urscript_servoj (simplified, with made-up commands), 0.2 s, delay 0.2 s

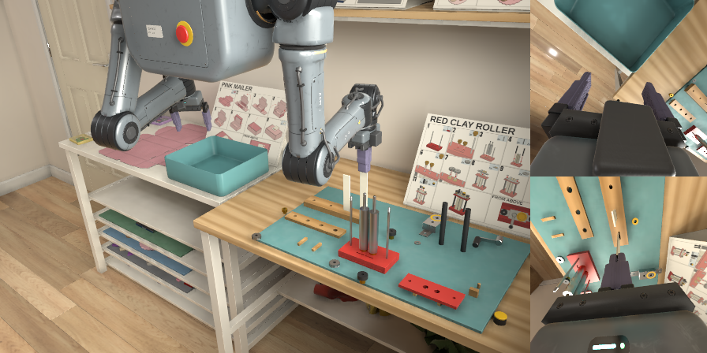R joints -4 0 -10 105 -5 -100 105, 405 -170 194, 2 0 -100, 100 0 2, 2. L joints -31 -3 14 137 41 -92 -24, 256 382 267, 23 12 -97, 49 -87 2, 94. Torso joints 722. Base. Camera -712 -811 783, 66 61 -43, 65 -76 -7
right: servoj([-0.0734, 0.0012, -0.1792, 1.8331, -0.0881, -1.7375, 1.8319])
right: rq_move(250)
left: servoj([-0.5497, -0.0581, 0.2434, 2.3971, 0.7078, -1.5976, -0.4146])
left: rq_move(0)
set_torso([0.722])
set_base([0.000, 0.000, 0.0000])

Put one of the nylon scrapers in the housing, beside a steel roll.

right: servoj([-0.3136, 0.0635, -0.2448, 2.0779, -0.1252, -1.7387, 1.9410])
right: rq_move(255)
left: servoj([-0.5497, -0.0594, 0.2434, 2.3963, 0.7082, -1.5962, -0.4158])
set_base([0.000, 0.000, -0.0003])
